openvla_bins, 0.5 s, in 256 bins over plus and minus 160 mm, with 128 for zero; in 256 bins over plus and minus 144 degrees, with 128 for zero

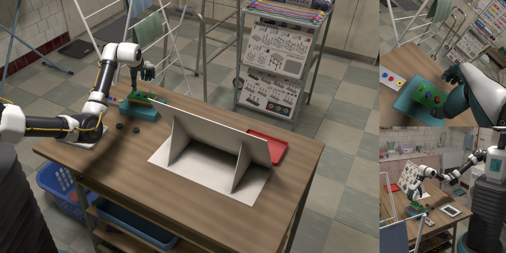R -206 -180 1513, -8 74 67, 34 -61 72, 70, tips 15 4 125, 21 89 126, 4 89 125, -12 90 122, -28 92 108. Base. Camera 993, -1 -76 -65

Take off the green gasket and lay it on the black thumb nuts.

128 159 155 128 128 128 186 128 128 128 128 128 128 128 128 128 128 128 128 128 128 128 128 128 128
